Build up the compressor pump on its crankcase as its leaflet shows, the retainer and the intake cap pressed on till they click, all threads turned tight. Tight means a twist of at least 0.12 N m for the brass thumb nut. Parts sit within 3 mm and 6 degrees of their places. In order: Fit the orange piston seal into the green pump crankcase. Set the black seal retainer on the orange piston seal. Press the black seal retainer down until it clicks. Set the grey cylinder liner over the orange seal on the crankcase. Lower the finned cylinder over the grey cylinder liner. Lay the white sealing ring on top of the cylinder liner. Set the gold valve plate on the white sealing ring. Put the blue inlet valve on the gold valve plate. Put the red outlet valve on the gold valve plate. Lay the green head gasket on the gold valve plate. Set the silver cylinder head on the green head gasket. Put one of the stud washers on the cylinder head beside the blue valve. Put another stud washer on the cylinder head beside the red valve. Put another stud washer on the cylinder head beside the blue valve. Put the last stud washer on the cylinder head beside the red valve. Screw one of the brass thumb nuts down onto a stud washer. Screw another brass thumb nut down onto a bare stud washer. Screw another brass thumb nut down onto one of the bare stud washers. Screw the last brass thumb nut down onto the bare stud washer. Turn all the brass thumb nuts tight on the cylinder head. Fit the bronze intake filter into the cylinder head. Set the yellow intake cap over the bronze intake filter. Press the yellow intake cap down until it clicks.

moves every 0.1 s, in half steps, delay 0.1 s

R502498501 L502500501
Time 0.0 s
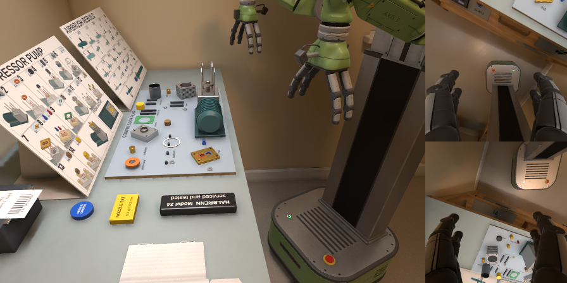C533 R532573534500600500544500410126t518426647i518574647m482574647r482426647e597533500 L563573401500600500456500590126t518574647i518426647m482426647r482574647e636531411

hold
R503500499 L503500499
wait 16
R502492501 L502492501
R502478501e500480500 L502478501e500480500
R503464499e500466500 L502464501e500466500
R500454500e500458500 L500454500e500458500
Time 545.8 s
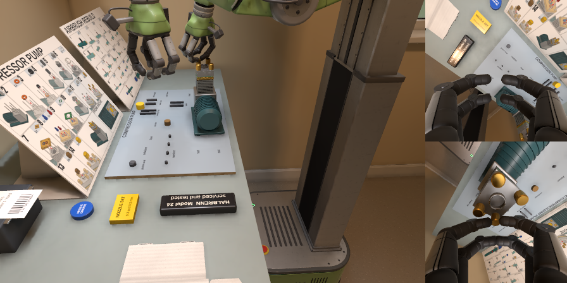C533 R486570481480596519430500429010t516486631i518513630m482505629r482495629e560529511 L467554400500600500431500573015t519515631i518484631m482485630r482515630e540517411

hold
R502500501 L502494501
hold
Rm500476480
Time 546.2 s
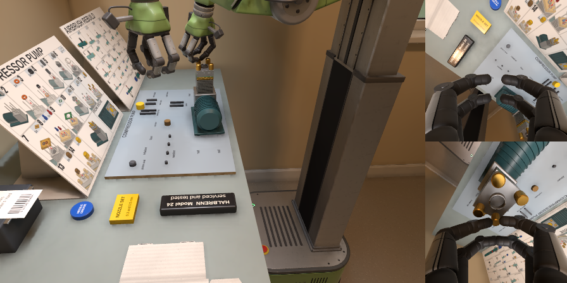C533 R486570481480596519430500429009t516488631i518513630m482505629r482495629e560529511 L467554400500600500431500573015t519515631i518484631m482485630r482515630e540516411

Rm500477480r500524480 L504500502
Rt503517489i500479488m500483487r500517487
R501498503t501505497i500493497m500496497r500504497
R503498503500502500500t500499500i500500499m500503500r500497500
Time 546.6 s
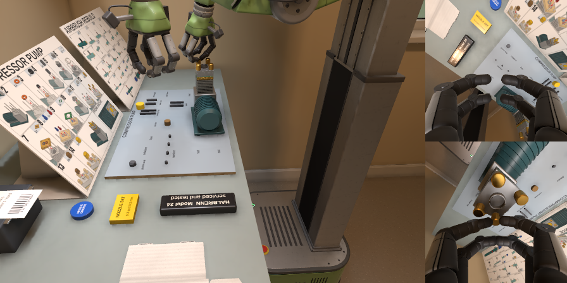C533 R486570481480596519430500428009t517488631i518513631m482505629r482495629e560529511 L468554400500600500431500573015t519515631i518484631m482485630r482515630e540516411

R501500503500504500500t499498499i500501499m500504500r500496500
R501496503t500498499i500502499m500505500r500495500
R501486503500500500500t500497499i500503500
R502476501500492500500t500494500i500506501m500507501r500493501
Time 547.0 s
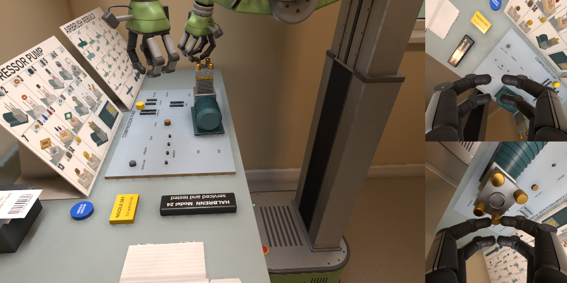C533 R485569481481596519429500429013t517485630i518515630m482510629r482490629e560528511 L467554400500600500431500573015t519515631i518484631m482485630r482515630e540516411

R503472499498474495500t501494500i500508500m500509501r500491501
R502476494498450490500t501497500i500505500m500508501
R504488491496424488500t501500500i500501500
R503496488495404487500i500498500
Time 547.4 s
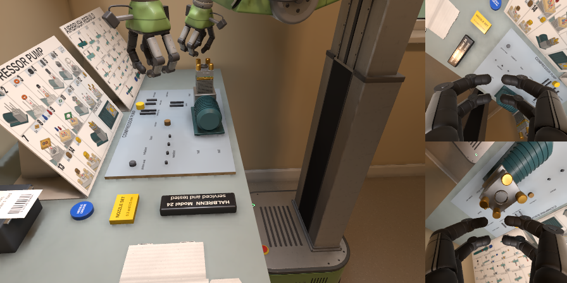C533 R486565480481598511457502410024t517480630i518521630m482518630r482481630e560526512 L468554400500600500431500573015t519515631i518484631m482485630r482515630e540516411

R505500489493394491500t501501500i500497500
R503498488493390495500
R505498487493390501500m500499500r500501500
R504498486493392506500e514488508
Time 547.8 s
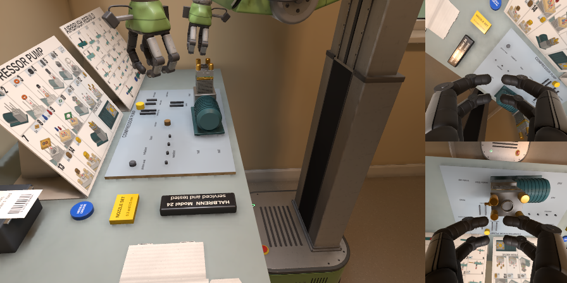C533 R486565477484598493533498405021t518481630i518518630m482519630r482481630e563525513 L467554400500600500431500573015t519515631i518484631m482485630r482515630e540516411

R504500486491396511500
R505504489493406512500
R503512493494436510500
R502520496495466507500
